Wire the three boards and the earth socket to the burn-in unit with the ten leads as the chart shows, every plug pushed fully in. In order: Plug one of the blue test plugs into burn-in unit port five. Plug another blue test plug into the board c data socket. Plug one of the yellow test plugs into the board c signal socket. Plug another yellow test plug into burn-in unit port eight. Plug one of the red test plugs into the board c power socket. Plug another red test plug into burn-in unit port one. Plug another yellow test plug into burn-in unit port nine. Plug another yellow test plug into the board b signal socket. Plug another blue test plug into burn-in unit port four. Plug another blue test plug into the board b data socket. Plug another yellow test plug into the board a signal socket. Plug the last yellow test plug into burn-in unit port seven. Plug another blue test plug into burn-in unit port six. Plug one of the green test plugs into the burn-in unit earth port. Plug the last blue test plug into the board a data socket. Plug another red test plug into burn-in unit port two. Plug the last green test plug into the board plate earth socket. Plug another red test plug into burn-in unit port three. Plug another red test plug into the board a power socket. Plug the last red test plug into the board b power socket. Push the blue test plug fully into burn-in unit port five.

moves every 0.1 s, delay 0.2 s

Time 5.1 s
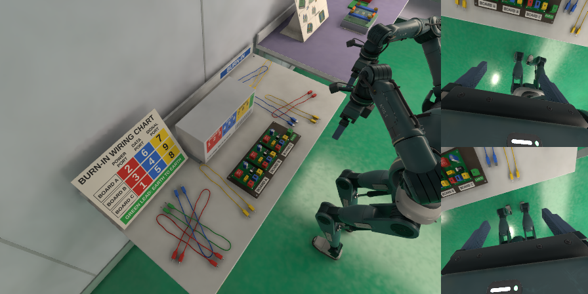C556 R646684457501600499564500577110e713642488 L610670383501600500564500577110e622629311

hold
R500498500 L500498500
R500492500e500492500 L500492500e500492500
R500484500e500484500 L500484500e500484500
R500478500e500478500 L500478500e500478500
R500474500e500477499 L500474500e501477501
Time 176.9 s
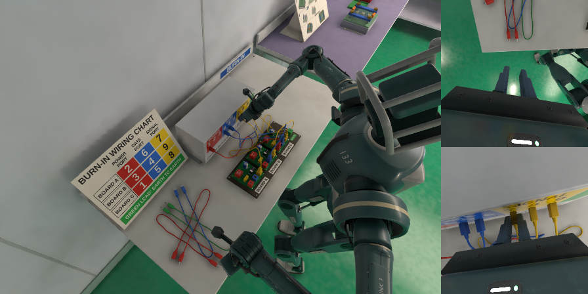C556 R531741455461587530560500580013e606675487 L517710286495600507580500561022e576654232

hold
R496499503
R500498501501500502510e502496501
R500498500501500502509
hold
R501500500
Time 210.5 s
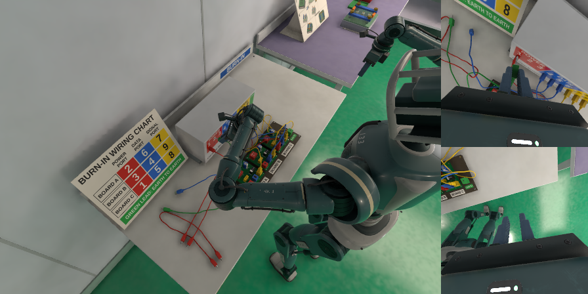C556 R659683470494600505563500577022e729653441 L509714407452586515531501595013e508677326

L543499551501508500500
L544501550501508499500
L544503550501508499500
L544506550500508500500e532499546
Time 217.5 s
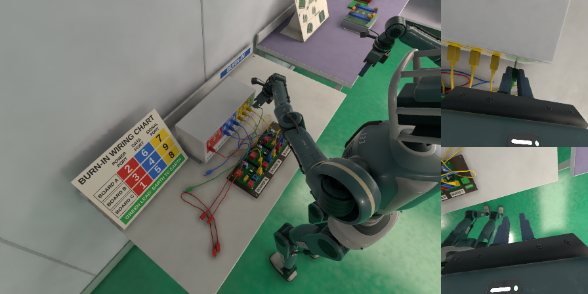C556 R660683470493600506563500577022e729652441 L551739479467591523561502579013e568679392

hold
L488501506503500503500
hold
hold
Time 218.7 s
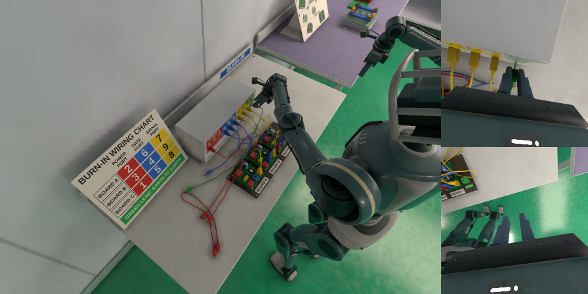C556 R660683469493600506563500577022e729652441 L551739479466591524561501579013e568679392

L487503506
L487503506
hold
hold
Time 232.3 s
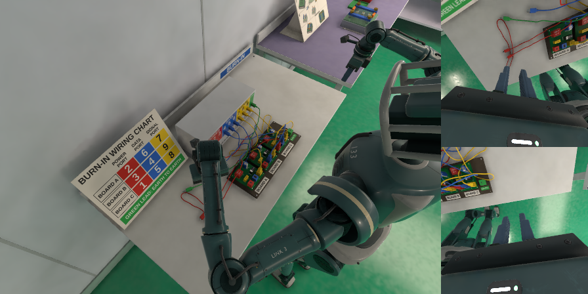C556 R636683461493600505555500584022e710652439 L495694340497600508595500530022e508662267

B490537540
B491537540
B491535539
B492533537
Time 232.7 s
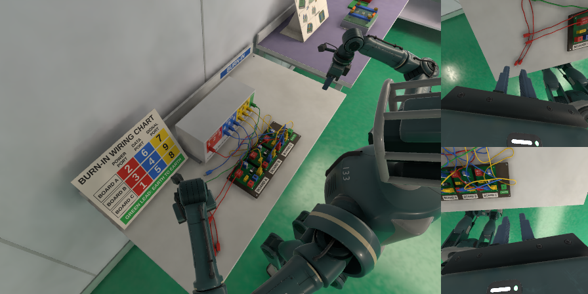C556 R615683449493600504546500589022e689652435 L487694314497600508592500539022e508661240

B492531534
B493528530
B494523525
B496519520
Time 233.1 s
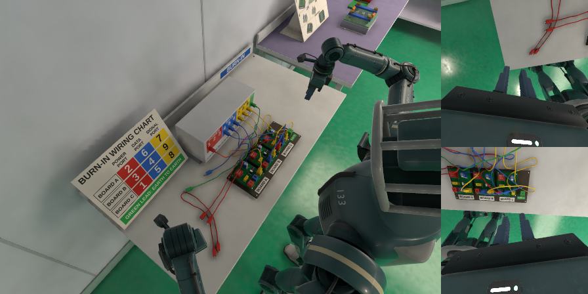C556 R591683433492600503535500594022e668652429 L480694284496600508586500550022e510661215

B497514515
B498508509
hold
hold
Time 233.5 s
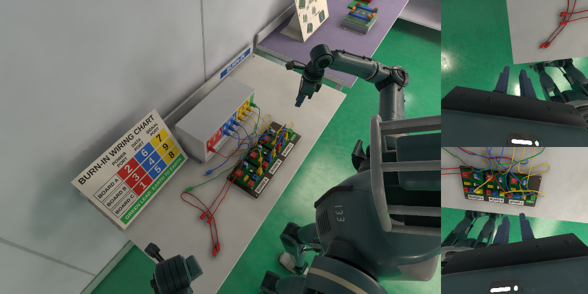C556 R581683424492600503529500596022e657652424 L479694269495600507584500555022e512661201

hold
hold
hold
hold
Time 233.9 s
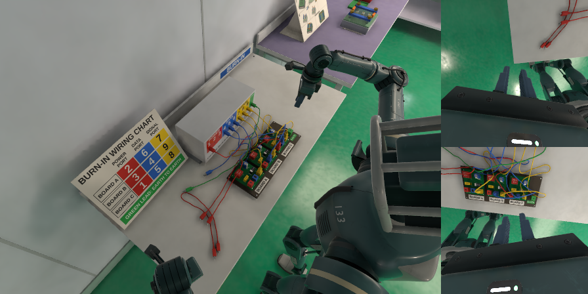C556 R581683424492600502529500596022e656652423 L479694269495600507583500555022e513662200

hold
R493505497500498502500
R483511492501496504500
R469520486502493507500
R458526482502491509500
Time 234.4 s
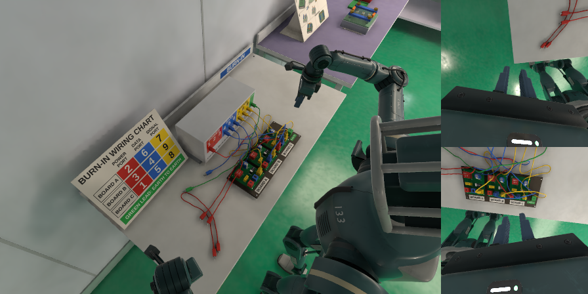C556 R580684424491600502528500596022e656652423 L479694269495600507583500555022e513662200

R451530479502490510500
R448531477502490511500
R446530476501490511500e465501506
R445528476500489510500e461501505
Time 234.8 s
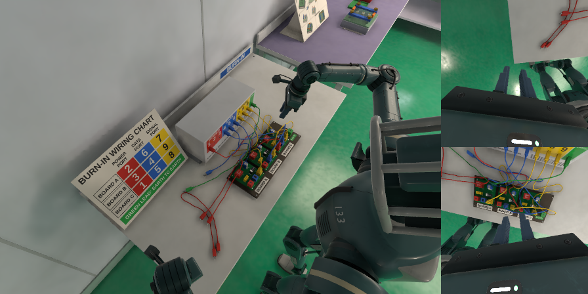C556 R567692418481598504519500598022e648653426 L479694269495600507583500555022e513662200

R443524475500489509500
R442520474500489509500
R441516474500489509500
R441514474500489509500
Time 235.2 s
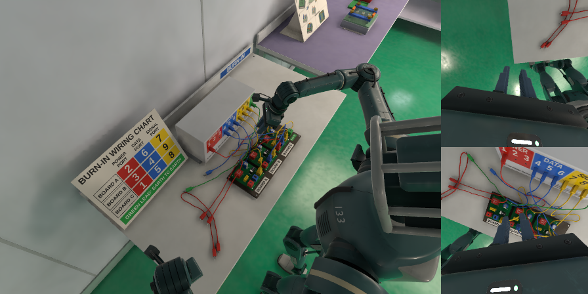C556 R541706407466594500502500600022e631654428 L479694269495600507583500555022e513661200

R442516475499489508500e450509490
R443520476499489506500e452510487
R449530478499490505500e455517484
R456541481499491504500e461525483
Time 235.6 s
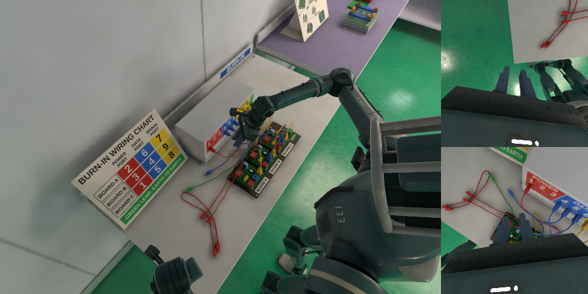C556 R519712397457590495488500599022e611657426 L479694269495600507583500555022e513661200

R466550486500493503500e468527483
R475554490500495502500
R485551494500497502500
R491543497500498501500
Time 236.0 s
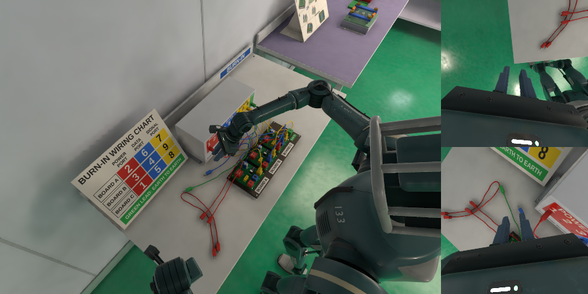C556 R499726389453587487474501596022e593666418 L479694269495600507583500555022e513661200

R496531499
R499519500
R500508500
R500503500
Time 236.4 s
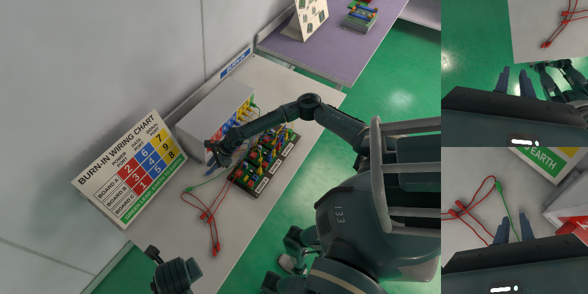C556 R493746386453587484469500595022e588677413 L479694269495600507583500555022e513662200

hold
R500500501
hold
hold
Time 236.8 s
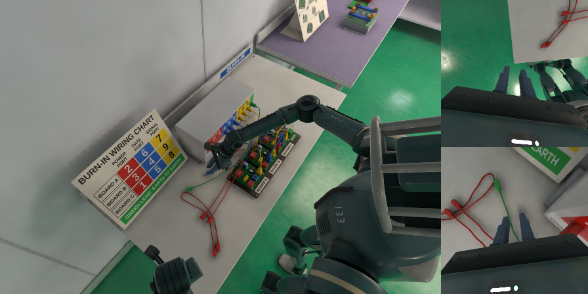C556 R493750386452587485469500595022e588678413 L479694269495600507583500555022e513662200

hold
R501504502505499500505
R502509504511499501500
R502513506513500501500
R501515508513501500500e493497495
R501518508513501501500
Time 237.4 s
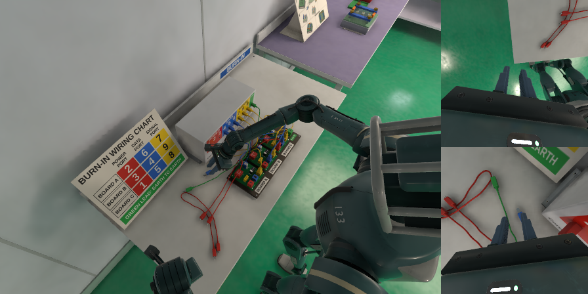C556 R494751387452587491469493595027e587678413 L479694269495600507583500555022e513662200

R500517507513500502500
R500516504508500501500
R499512504
R499509503
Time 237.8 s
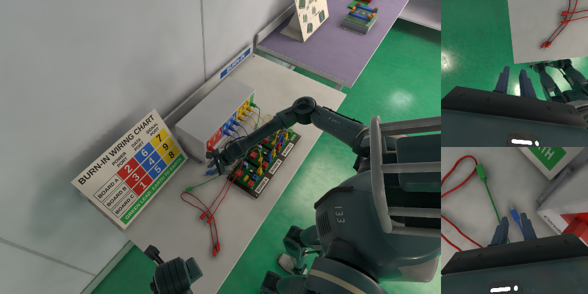C556 R494759390451587507469475592027e584679410 L479694269495600507583500555022e513662200

R499505501500500500492
R500503500
R500502500
hold
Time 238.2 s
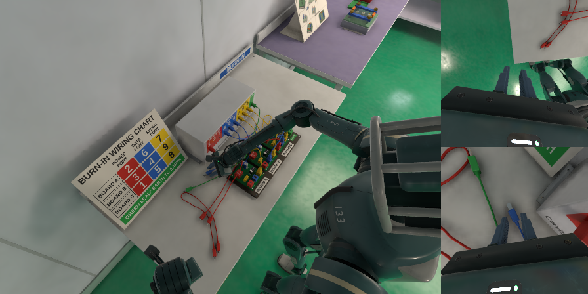C556 R494762391451586510470472591026e583681409 L479694269495600507583500555022e513662200

R500501500499500500481
hold
R500501500500500500500
hold
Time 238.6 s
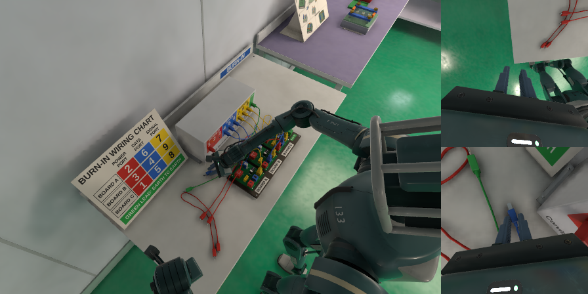C556 R494763391451586510470472591015e584681409 L479694269495600507583500555022e513661200

hold
hold
R500500500
hold
hold
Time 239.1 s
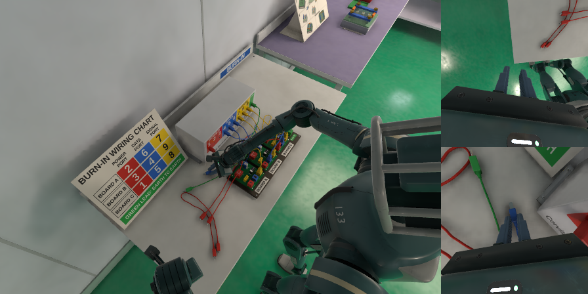C556 R494762391450586510470472591013e584681409 L479694269495600507583500555022e513662200

hold
R499501500500500500510
R499501500500500500507
R500500500
hold
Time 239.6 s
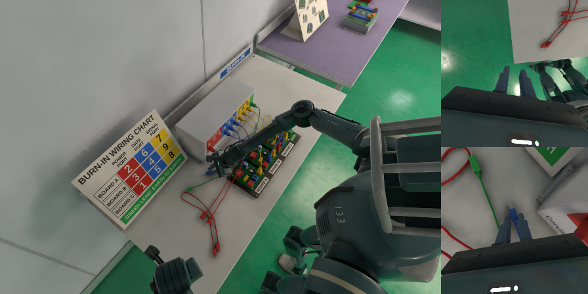C556 R494762391451586510470472591016e584681409 L479694269495600507583500555022e513662200

R499500500499501500500
R497502499496504499500
R496503499495505499500
R496502499497503499500
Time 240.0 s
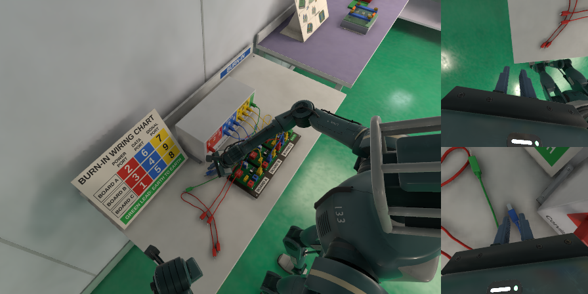C556 R494762391451587510471473592020e584681409 L479694269495600507583500555022e513662200

R498502499
hold
hold
R499501500499499500490
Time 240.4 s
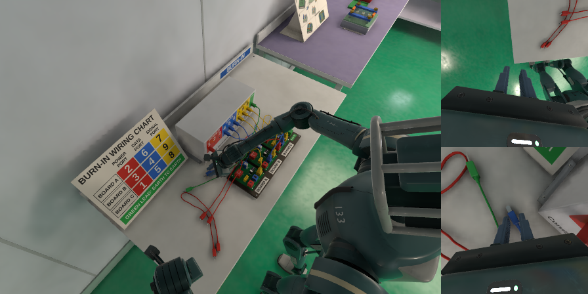C556 R493763391452587509475477594020e583682408 L479694269495600507583500555022e513662200

R499501500499499500490
R500501500500500499490
R500501500500500499493
R499502500500499500493
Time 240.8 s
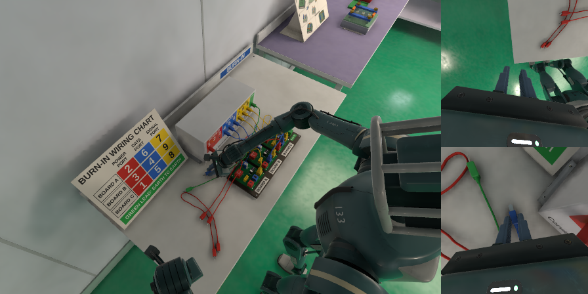C556 R493763391452587508474477594015e583682408 L479694269495600507583500555022e513662200

R499502500499499500493
hold
hold
R500493500
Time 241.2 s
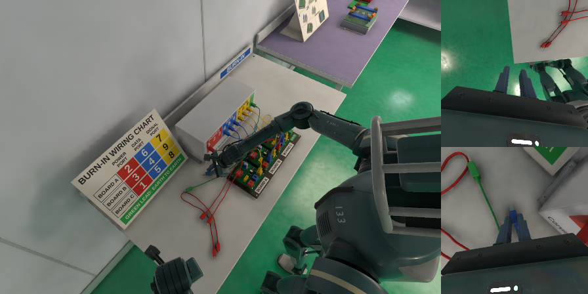C556 R493763391452587508474478594014e583682408 L479694269495600507583500555022e513662200

R501482499
R505464495499497499500
R509450490498494499500e509470515
R513443488498488497500
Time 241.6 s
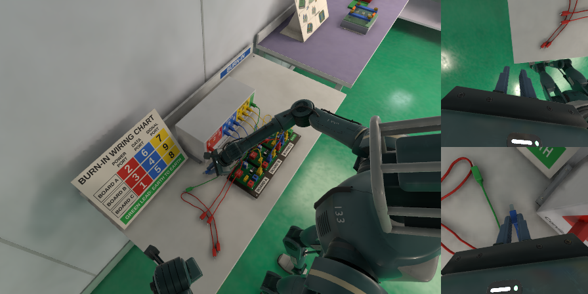C556 R493758390452588507473478594013e583680409 L479694269495600507583500555022e513662200

R517444489499482495500
R522451492501475492500
R526460494504469489500
R528472494507466487500
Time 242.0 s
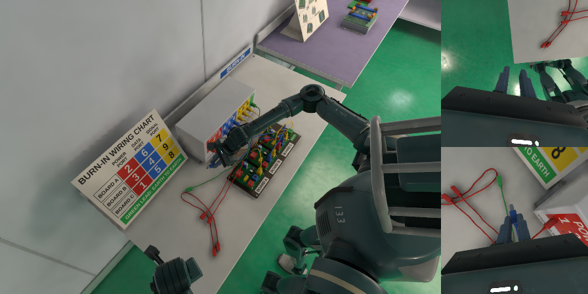C556 R499734386456590496454481587013e588667416 L479694269495600507583500555022e513661200

R528483495510466486500
R527491496513466486500e495482496
R526495497516467487500
R525498498520469489500
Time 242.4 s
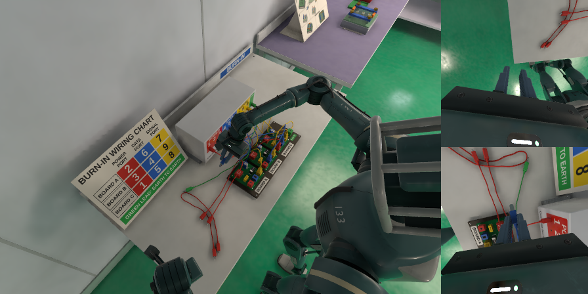C556 R510724384477597491417485553013e591659418 L479694269495600507583500555022e513661200

R523500500522470491500
R520500502523471494500
R518500502524472497500
R518501502525472500500e495482493
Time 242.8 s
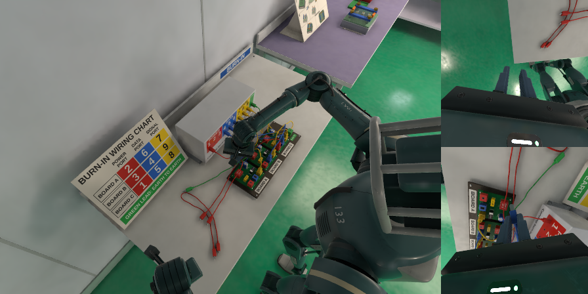C556 R520723383491599512401490507013e588652415 L479694269495600507583500555022e513662200

R518501502526473502500e495483493
R518502501526474505500
R520503500525475508500
R523505497524476511500
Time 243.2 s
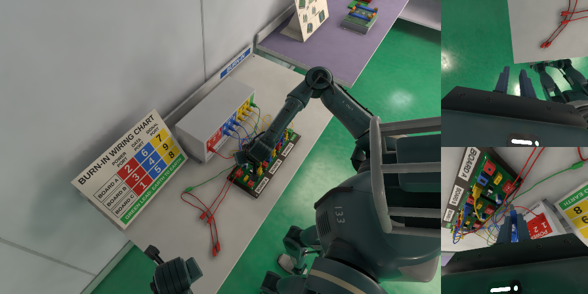C556 R528723384479588542407495464013e586645412 L479694269495600507583500555022e513662200

R526507495523477514500
R529514492521478516500
R529520489518480516500
R520527492512485513500e485547492
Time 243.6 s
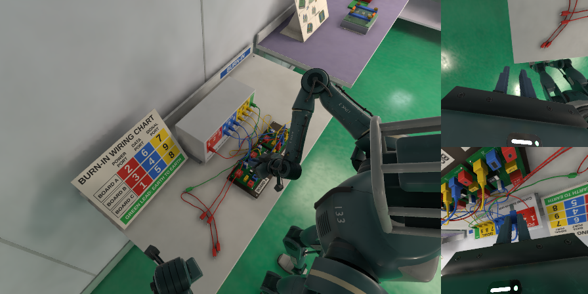C556 R539726382448564556426499433013e583645410 L479694269495600507583500555022e513662200

R509532497507491509500e499552501
R501527502503497505500e505538504
R498517502e504520502
R498507501e504508502
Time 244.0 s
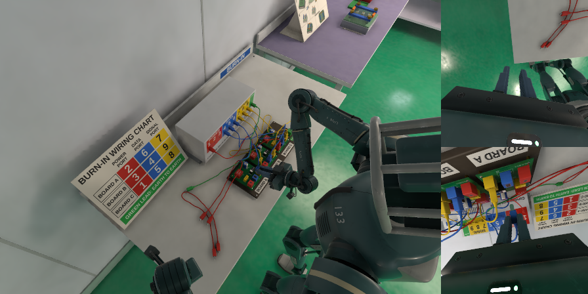C556 R546738380429545554440500420013e578662407 L479694269495600507583500555022e513662200

Re502503501
hold
hold
R500500500
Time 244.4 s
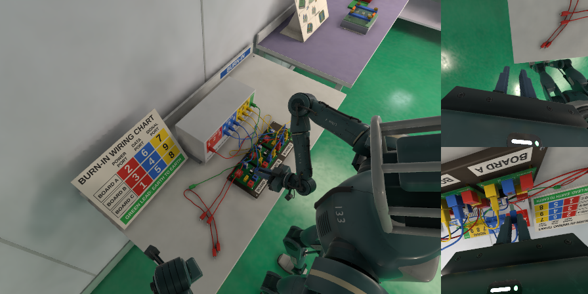C556 R545741381428544554440500420013e579668408 L479694269495600507583500555022e513661200

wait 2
R500506499501500501500e504512502
R500511498e508521503
R501512498501499501500e508520503
R500509499501499501500e505513501
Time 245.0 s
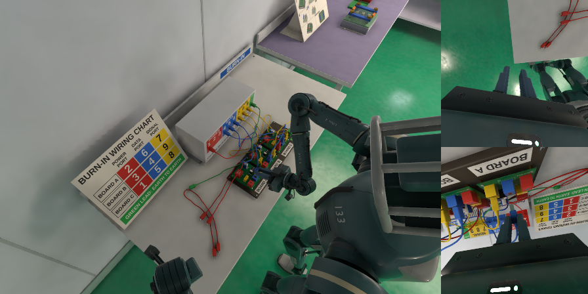C556 R545742380428544554440500420013e579670408 L479694269495600507583500555022e513661200

Re504508501
R500501500
hold
hold
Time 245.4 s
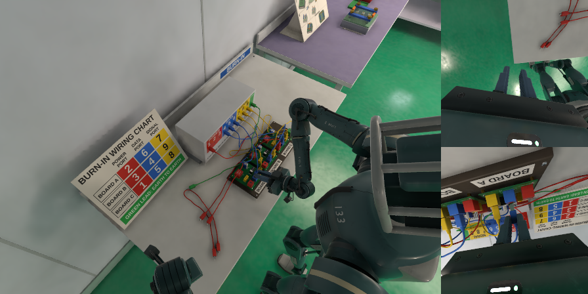C556 R545746380427542554440500420013e582676409 L479694269495600507583500555022e513661200

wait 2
R501500499e504504502
R501501499e506506503
R501503500e507508503
R500504500e507509502
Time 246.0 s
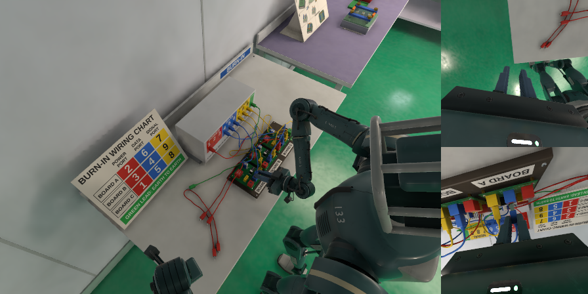C556 R546746380427543554440500420013e583677410 L479694269495600507583500555022e513662200

R500505500e507510501
R500505500e507509502
R501506501e507509501
R501508501e507508502
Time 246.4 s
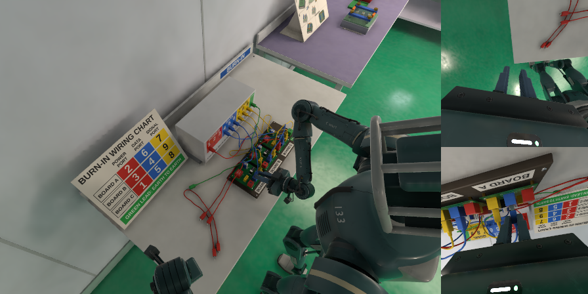C556 R546747380427542554440500420013e586680411 L479694269495600507583500555022e513661200

R500510501499501498500e508509502
R500512501498501497500e509509503
R500513501497500496500e509508503
R501511501e509507503
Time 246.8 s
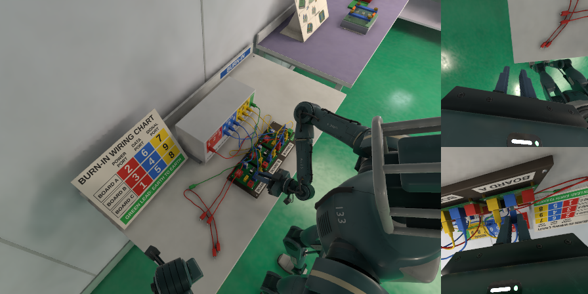C556 R546748379427541555440500420013e588683412 L479694269495600507583500555022e513661200

R501511500e508508502
R501509500e506506501
Re504504501
hold
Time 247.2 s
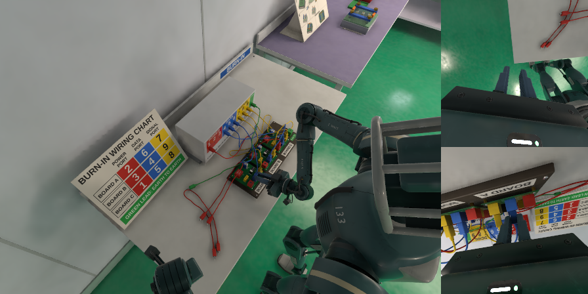C556 R546750380427541555440500420013e592686413 L479694269495600507583500555022e513661200

hold
hold
R501505501
R501502501498500497510e507500504
R501501501499500497509e507501504
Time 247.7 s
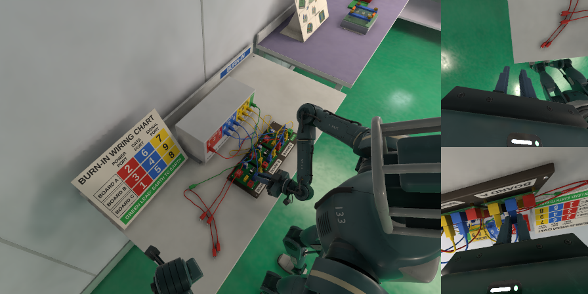C556 R546750380427541555440500420013e593687413 L479694269495600507583500555022e513662200

hold
hold
R500498499
R504493496e506502502
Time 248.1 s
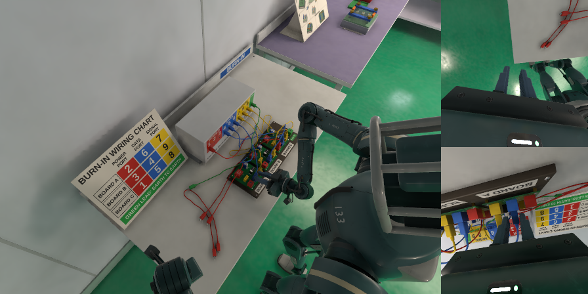C556 R546750380428544554440501420022e594687414 L479694269495600507583500555022e513662200

R508484493499501499500e513505505
R505469491496503496500e512499507
R497455492494506492500
R484450495491508489500
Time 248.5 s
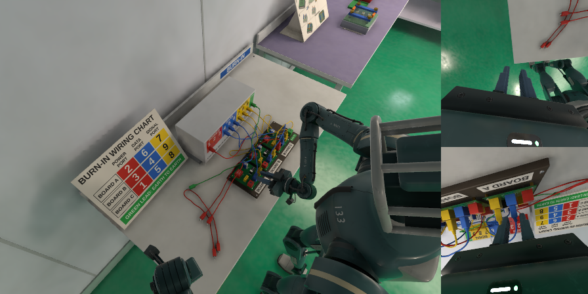C556 R548745378430546554439500421022e597688415 L479694269495600507583500555022e513661200

R473452498488510487500
R467457498485513485500e479473496
R466464494482515483500e472466492
R469472486478517482500e469460488
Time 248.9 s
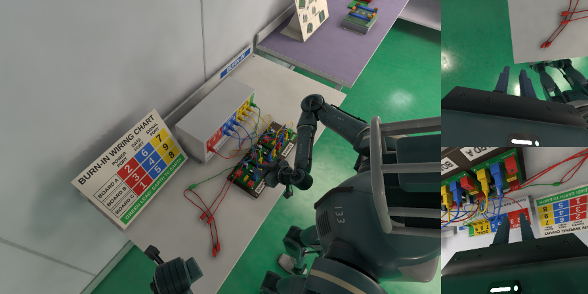C556 R540725376446564554429500429022e595680417 L479694269495600507583500555022e513662200

R474479478475519482500e470460484
R479486472472521484500e476474484
R481491468471522486500
R480496467470523488500
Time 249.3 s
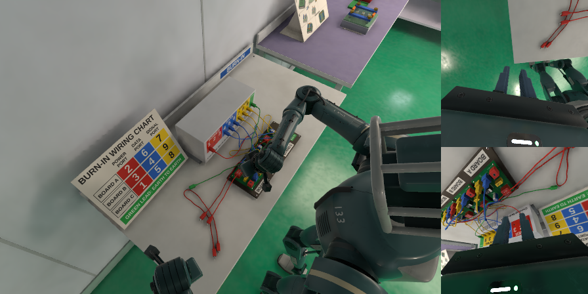C556 R527714370478590538413500450022e582665411 L479694269495600507583500555022e513662200

R478499466470523491500
R474502467471524495500
R470504469472525497500
R464508471473525500500
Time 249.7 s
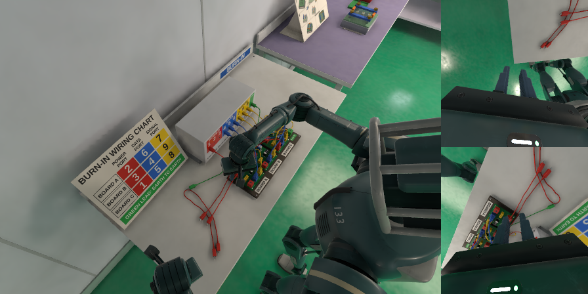C556 R518712355500600500402500482022e575667404 L479694269495600507583500555022e512662200

R461515473475526502500
R462529476480525504500
R466542480485523505500
R473552484490519504500
